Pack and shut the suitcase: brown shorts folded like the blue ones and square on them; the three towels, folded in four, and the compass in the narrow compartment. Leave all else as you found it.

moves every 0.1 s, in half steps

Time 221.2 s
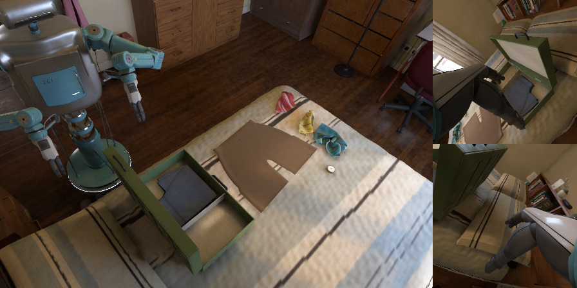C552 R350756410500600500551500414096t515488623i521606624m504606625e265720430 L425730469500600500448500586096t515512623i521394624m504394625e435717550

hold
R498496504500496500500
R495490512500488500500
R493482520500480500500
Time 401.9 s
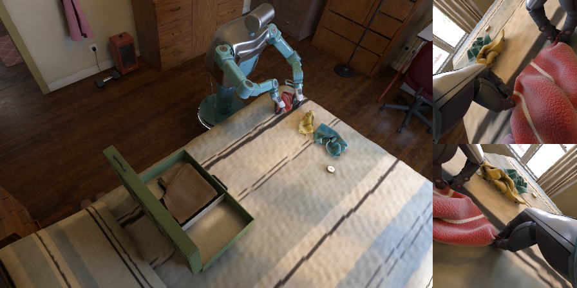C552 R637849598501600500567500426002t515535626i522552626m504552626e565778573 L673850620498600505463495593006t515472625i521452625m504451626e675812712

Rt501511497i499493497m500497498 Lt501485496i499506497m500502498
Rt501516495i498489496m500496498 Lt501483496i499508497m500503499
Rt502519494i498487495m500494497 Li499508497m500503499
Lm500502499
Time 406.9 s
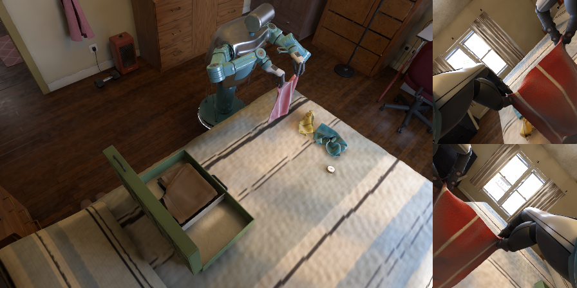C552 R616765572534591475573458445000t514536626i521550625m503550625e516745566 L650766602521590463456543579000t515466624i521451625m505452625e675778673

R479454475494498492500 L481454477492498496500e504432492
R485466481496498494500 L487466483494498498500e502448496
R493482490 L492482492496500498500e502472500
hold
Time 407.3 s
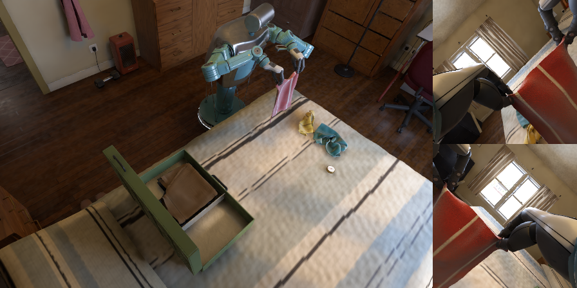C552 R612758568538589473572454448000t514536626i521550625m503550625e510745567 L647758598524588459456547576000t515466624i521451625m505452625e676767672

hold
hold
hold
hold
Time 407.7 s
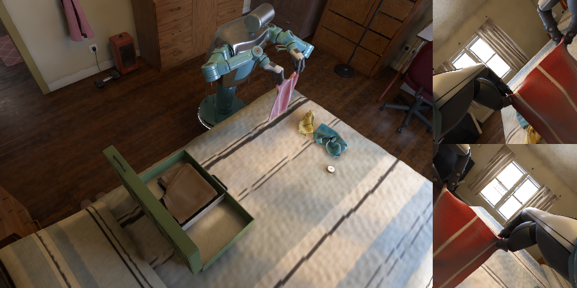C552 R612758567538589473572454448000t514536626i521550625m503550625e510745567 L647758598524588459456547576000t515466624i521451625m505452625e676767672

hold
hold
hold
hold
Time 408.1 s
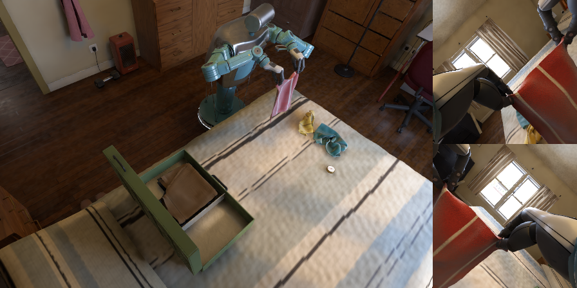C552 R612758568538589473572454448000t514536626i521550625m503550625e510745567 L647758598524588459456547576000t515466624i521451625m505452625e676767672

hold
hold
hold
hold
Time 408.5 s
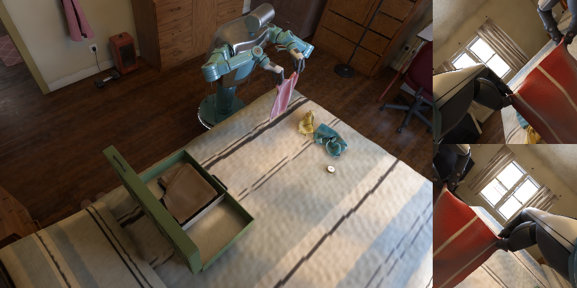C552 R612758568538589473572454448000t514536626i521550625m503550625e510745567 L647758598524588459456547576000t515466624i521451625m505452625e676767672

hold
hold
hold
hold
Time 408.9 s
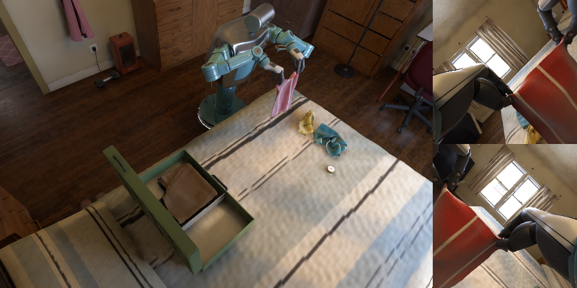C552 R612758568538589473572454448000t514536626i521550625m503550625e510745567 L647758598524588459456547576000t515466624i521451625m505452625e676767672

hold
hold
hold
hold
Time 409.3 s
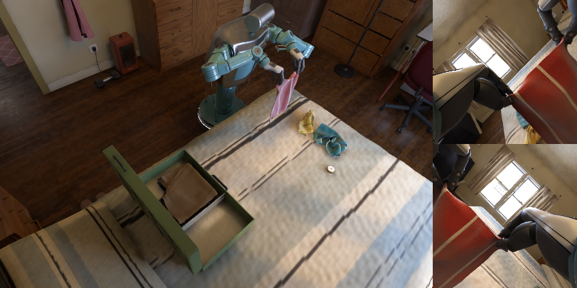C552 R612758568538589473572454448000t514536626i521550625m503550625e510745567 L647758598524588459456547576000t515466624i521451625m505452625e676767672

hold
hold
hold
hold
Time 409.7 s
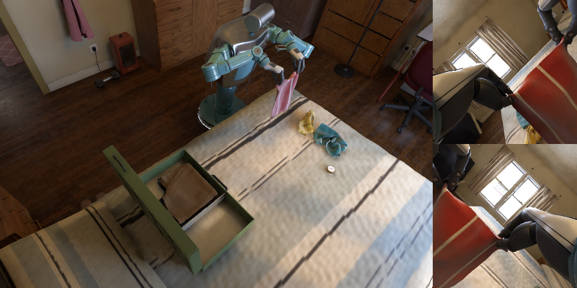C552 R612758568538589473572454448000t514536626i521550625m503550625e510745567 L647758598524588459456547576000t515466624i521451625m505452625e676767672

hold
hold
hold
hold
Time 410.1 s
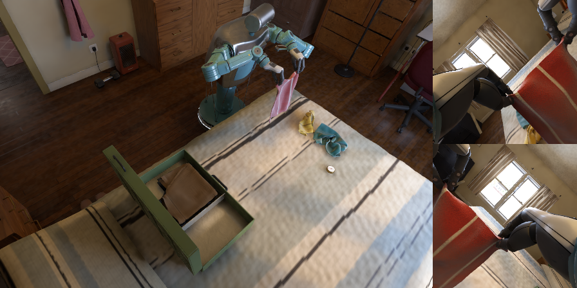C552 R612758568538589473572454448000t514536626i521550625m503550625e510745567 L647758598524588459456547576000t515466624i521451625m505452625e676767672

hold
hold
hold
hold
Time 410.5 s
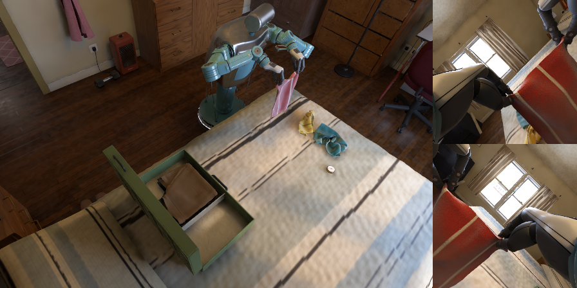C552 R612758568538589473572454448000t514536626i521550625m503550625e510745567 L647758598524588459456547576000t515466624i521451625m505452625e676767672

hold
hold
hold
hold
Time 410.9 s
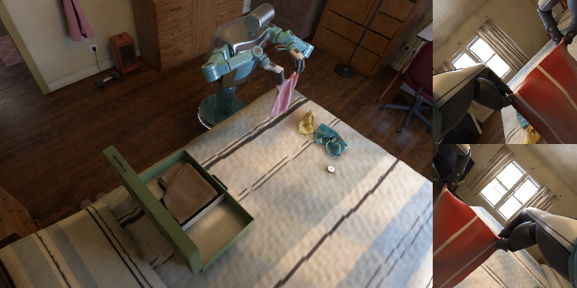C552 R612758568538589473572454448000t514536626i521550625m503550625e510745567 L647758598524588459456547576000t515466624i521451625m505452625e676767672

hold
B500499500
B500493500
B500480499
B500465498
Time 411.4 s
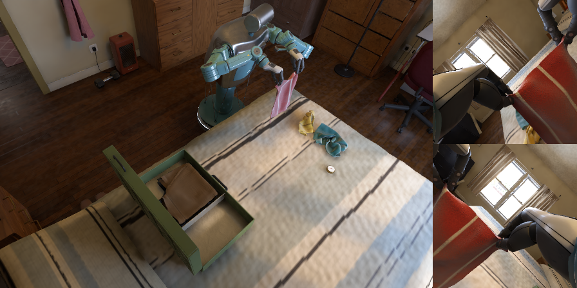C552 R610758566537589472572454448000t514536626i521550625m503550625e508745564 L645758596523588459456548576000t515466624i521451625m505452625e673767669

B500453497
B500446496
B499443496
B499443497
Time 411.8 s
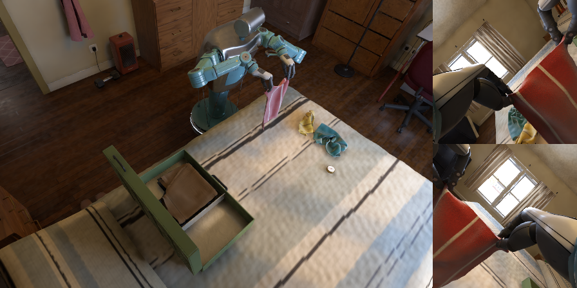C552 R592758549537589472571454447000t514536626i521550625m503550625e489745550 L626758580523588459457547577000t515466624i521451625m505452625e656767653

B500449498
B500459498
B500472498
R502498504 B500486499
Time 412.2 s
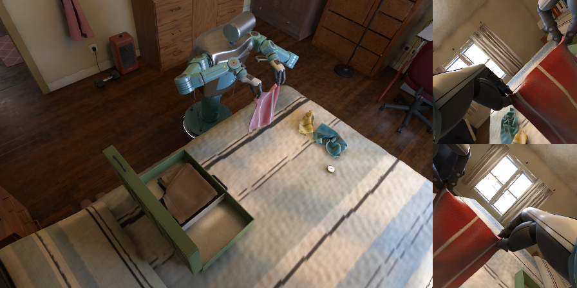C552 R577758537537589472571454447000t514536626i521550625m503550625e474745537 L612758567523588459458547577000t515466624i521451625m505452625e642767639

hold
hold
hold
hold
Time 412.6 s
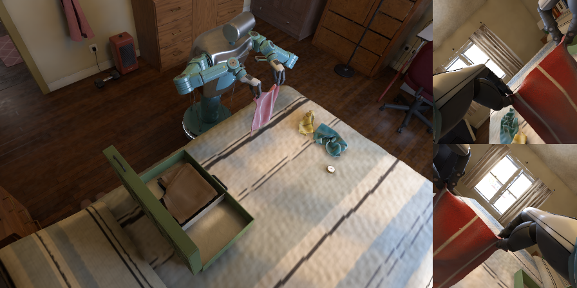C552 R576758536537589472571454447000t514536626i521550625m503550625e474745537 L611758566523588458458547577000t515466624i521451625m505452625e641767639

hold
hold
hold
hold
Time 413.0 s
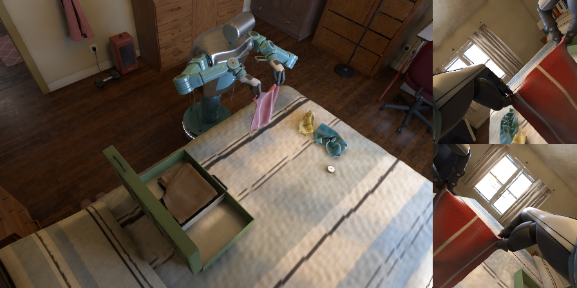C552 R576758536537589472571454447000t514536626i521550625m503550625e474745537 L611758566523588458458547577000t515466624i521451625m505452625e641767639

hold
hold
hold
hold
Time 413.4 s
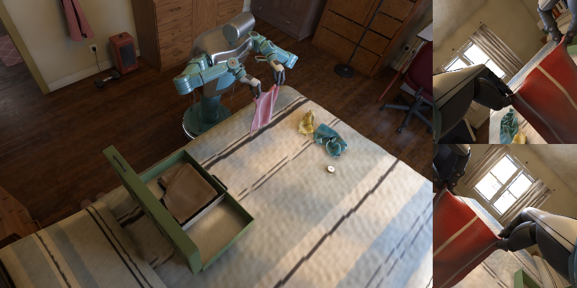C552 R576758536537589472571454447000t514536626i521550625m503550625e474745537 L611758566523588458458547577000t515466624i521451625m505452625e641767639

hold
hold
hold
hold
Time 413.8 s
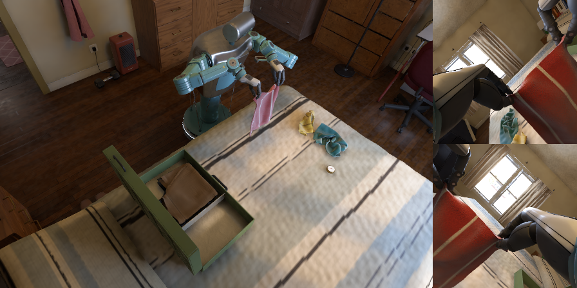C552 R576758536537589472571454447000t514536626i521550625m503550625e474745537 L611758566523588458458547577000t515466624i521451625m505452625e641767639

hold
hold
hold
hold
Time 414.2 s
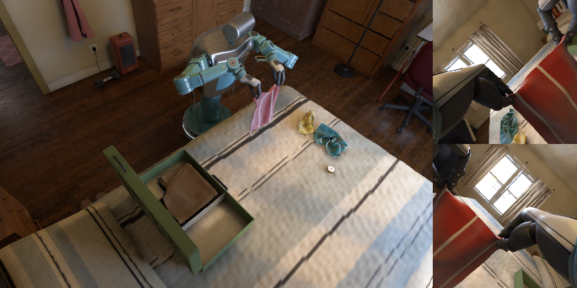C552 R576758536537589472571454447000t514536626i521550625m503550625e474745537 L611758566523588458458547577000t515466624i521451625m505452625e641767639

hold
hold
hold
hold
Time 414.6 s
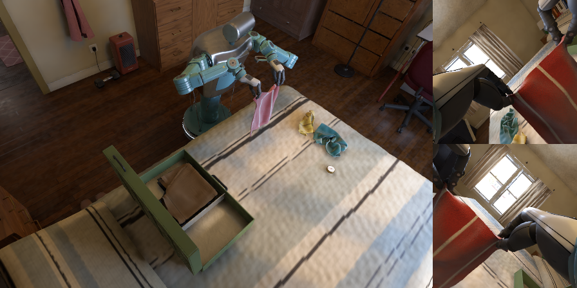C552 R576758536537589472571454447000t514536626i521550625m503550625e474745537 L611758566523588458458547577000t515466624i521451625m505452625e641767639

hold
hold
hold
hold
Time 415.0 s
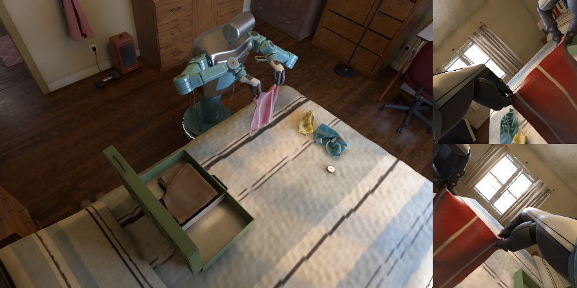C552 R576758536537589472571454447000t514536626i521550625m503550625e474745537 L611758566523588458458547577000t515466624i521451625m505452625e641767639

hold
hold
hold
hold
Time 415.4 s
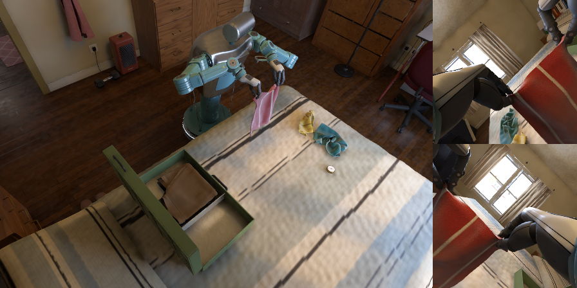C552 R576758536537589472571454447000t514536626i521550625m503550625e474745537 L611758566523588458458547577000t515466624i521451625m505452625e641767639

hold
hold
hold
hold
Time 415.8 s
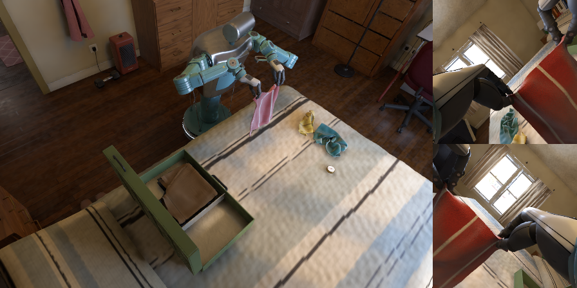C552 R576758536537589472571454447000t514536626i521550625m503550625e474745537 L611758566523588458458547577000t515466624i521451625m505452625e641767639

hold
hold
hold
hold
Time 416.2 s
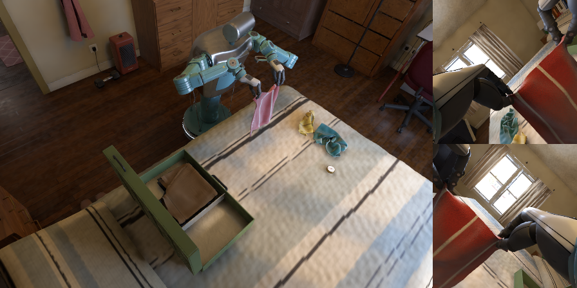C552 R576758536537589472571454447000t514536626i521550625m503550625e474745537 L611758566523588458458547577000t515466624i521451625m505452625e641767639

hold
R512500495 L512500495
R529502487 L529502487
R545504480 L545504482
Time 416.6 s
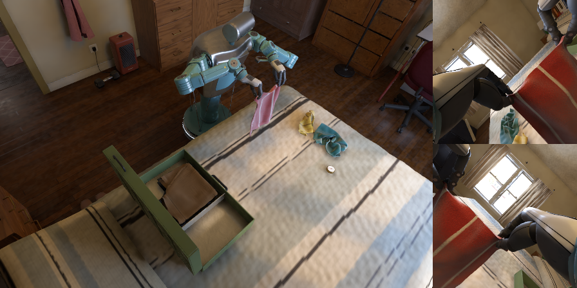C552 R579758534537589472571453447000t514536626i521550625m503550625e476745536 L613758565523588458458547577000t515466624i521451625m505452625e642767640

R553504477 L555504479502498502500
R557502475500498502500 L557502477
R559504475502498502500 L559502475
R559504475e552492499 L559502475500500500500
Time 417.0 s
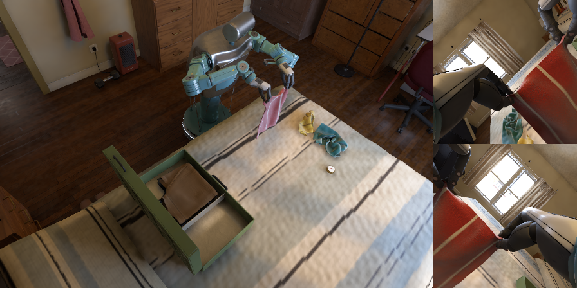C552 R589759530536589473572455447000t514536626i521550625m503550625e487744535 L624759560522589460456546577000t515466624i521451625m505452625e645769643

R559504475 L559502475502500500500
R557502475 L557502477
R557504475500500500500 L557504477
R559502475500498500500 L557504475500498502500
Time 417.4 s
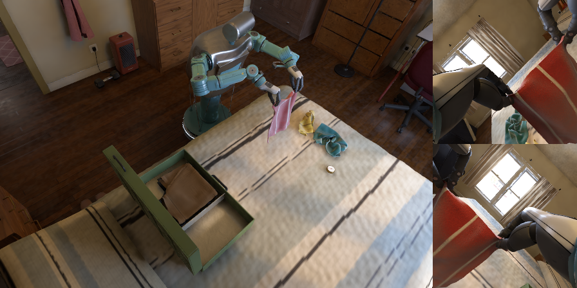C552 R601759524536590473572455447000t514536626i521550625m503550625e498743535 L636759555522589461456545578000t515466624i521451625m505452625e646769645

R557506477500498500500 L555504477502498502500
R543518482502500502500 L543516482504500502500
R527532487504500504500e528502503 L527532489504500502500
R512546497504500506500 L512548497506500502500e506518508
